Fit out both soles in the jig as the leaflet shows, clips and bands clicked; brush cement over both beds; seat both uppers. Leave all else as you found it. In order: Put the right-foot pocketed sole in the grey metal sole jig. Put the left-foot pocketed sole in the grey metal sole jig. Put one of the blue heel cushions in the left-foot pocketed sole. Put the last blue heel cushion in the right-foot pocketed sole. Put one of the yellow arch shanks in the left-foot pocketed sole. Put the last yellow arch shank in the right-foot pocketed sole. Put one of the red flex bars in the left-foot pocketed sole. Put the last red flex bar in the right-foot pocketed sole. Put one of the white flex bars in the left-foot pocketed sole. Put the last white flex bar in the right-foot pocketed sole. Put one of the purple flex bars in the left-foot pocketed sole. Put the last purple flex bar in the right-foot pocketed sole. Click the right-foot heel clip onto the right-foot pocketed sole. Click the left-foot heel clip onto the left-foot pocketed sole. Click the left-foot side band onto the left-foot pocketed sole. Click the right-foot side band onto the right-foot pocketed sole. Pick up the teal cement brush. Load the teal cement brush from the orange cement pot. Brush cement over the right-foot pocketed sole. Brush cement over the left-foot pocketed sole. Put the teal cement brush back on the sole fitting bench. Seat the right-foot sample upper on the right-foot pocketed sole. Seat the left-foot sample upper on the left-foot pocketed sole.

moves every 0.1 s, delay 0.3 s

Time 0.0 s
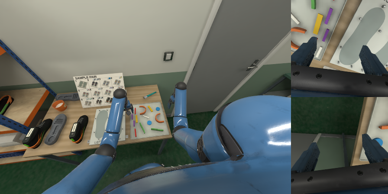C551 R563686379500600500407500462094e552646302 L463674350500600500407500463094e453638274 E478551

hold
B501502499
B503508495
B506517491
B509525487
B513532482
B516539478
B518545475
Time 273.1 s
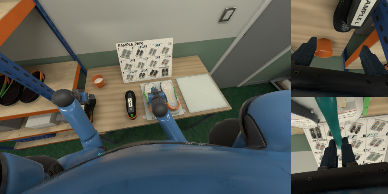C560 R514647352490550586402510484014e561650243 L405641330479585548403487479094e439650252 E490560

R509500495500509500500
R511500490500511500500
R509500488501509501500
R509500490501509502500
R509499493501512501500
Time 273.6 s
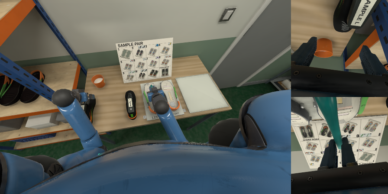C560 R513647353488550586402510481014e562650242 L405641330479585548403487479094e439650252 E490560

R514500495501518500500
R519500497501523500500
R520500495500525501500
R519500493500525502500
R516499492501521502500
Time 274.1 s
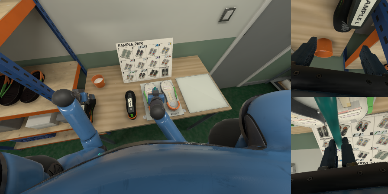C560 R520647349510548587401508507014e563650244 L405641330479585548403487479094e439650252 E490560

R511499492501516503500
R506500495501510502500
hold
hold
hold
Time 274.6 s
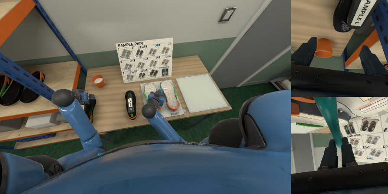C560 R528647345540548578410504544014e558651250 L405641330479585548403487479094e439650252 E490560

hold
hold
R494488506500496500500
R488478514501492499500
R478479525502486497500
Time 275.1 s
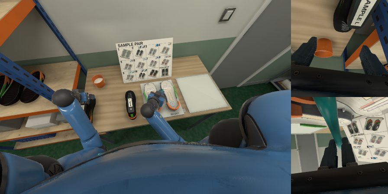C560 R528647345541548578411504545014e558651251 L405641330479585548403487479094e439650252 E490560

R470485535503480496500
R465493539503476496500
R465500538504476496500
R470506532504479497500
R476509524503483498500
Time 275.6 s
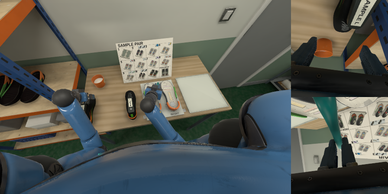C560 R517638358523544587403507522014e551652257 L405641330479585548403487479094e439650252 E490560

R486515513502490499500
R494518506
R493512512501498500500
R490504523
R497499530503507499500
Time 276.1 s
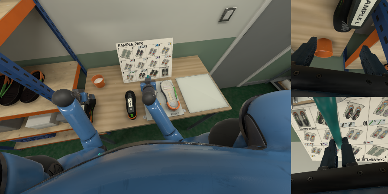C560 R505644371498539592401511494014e550652258 L405641330479585548403487479094e439650252 E490560

R507496532505518499500
R515495530506525499500
R520495525506527499500
R523495516505528499500
R525495508504528499500
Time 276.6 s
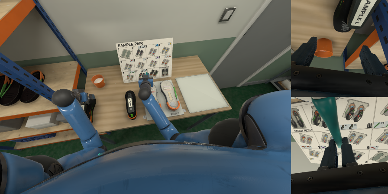C560 R505645386514534593401513510014e540649272 L405641330479585548403487479094e439650252 E490560

R522496503503525499500
R519498501503521499500
R516499504502513499500
R514498509501505500500
R513498510501501500500
